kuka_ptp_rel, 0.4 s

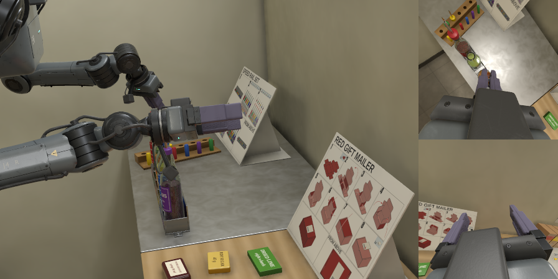R joints -33 29 2 134 22 -15 -8, 460 -365 464, 99 -13 3, -13 -87 47, 94. L joints -22 39 -11 132 33 -89 43, 369 391 296, 38 37 -85, 71 -71 0, 7. Torso joints 633. Base. Camera 257 -1421 788, 13 94 -32, 98 -17 -9

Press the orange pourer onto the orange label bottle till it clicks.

L: PTP_REL {A1 -0.53, A2 -1.93, A3 -1.01, A4 -3.67, A5 -0.04, A6 4.38, A7 -0.19}
L: GRIP(0.3)
